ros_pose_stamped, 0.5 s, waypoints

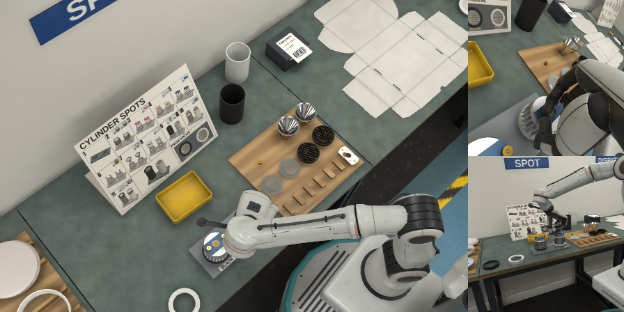R 487 218 86, 2 1 -100, 34 -94 0, 0, tips 25 52 154, 27 80 157, 9 64 89, -15 61 79, -31 60 72. Base. Camera 214 678 1566, 26 -36 -89, -76 -65 4
pose: {position: {x: 0.4874, y: 0.2178, z: 0.0864}, orientation: {x: -0.985, y: -0.171, z: -0.011, w: 0.002}}
gripper: {position: 0.0000}
thumb: {thumb_x: 0.0246, thumb_y: 0.0523, thumb_z: 0.1540}
index: {index_x: 0.0274, index_y: 0.0796, index_z: 0.1566}
middle: {middle_x: 0.0095, middle_y: 0.0640, middle_z: 0.0888}
ring: {ring_x: -0.0146, ring_y: 0.0608, ring_z: 0.0791}
little: {little_x: -0.0314, little_y: 0.0598, little_z: 0.0722}
base: {forward: 0.0000, left: 0.0000, turn_left: 0.000}

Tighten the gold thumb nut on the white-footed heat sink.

pose: {position: {x: 0.4866, y: 0.2201, z: 0.0853}, orientation: {x: -1.000, y: 0.002, z: -0.003, w: -0.001}}
gripper: {position: 0.0005}
thumb: {thumb_x: 0.0253, thumb_y: 0.0547, thumb_z: 0.1525}
index: {index_x: 0.0278, index_y: 0.0771, index_z: 0.1550}
middle: {middle_x: 0.0095, middle_y: 0.0634, middle_z: 0.0891}
ring: {ring_x: -0.0146, ring_y: 0.0610, ring_z: 0.0788}
little: {little_x: -0.0308, little_y: 0.0597, little_z: 0.0724}
